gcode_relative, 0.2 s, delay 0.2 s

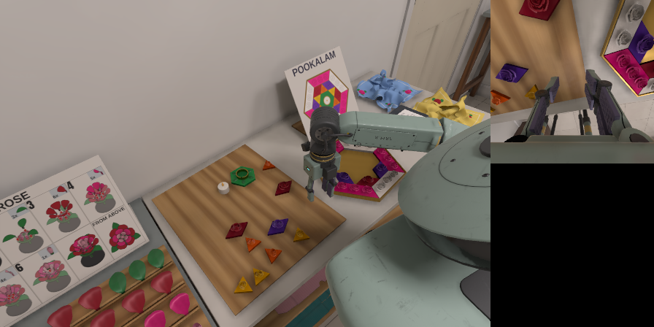R 525 -51 83, 0 -1 -100, -2 -100 1, 46. Base. Camera 66 314 761, 69 -23 -68, -41 -90 -12

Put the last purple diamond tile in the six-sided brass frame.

G91 G1 X-0.5 Y42.9 Z-0.3 A0.0 B0.1 C-1.7 S46.0
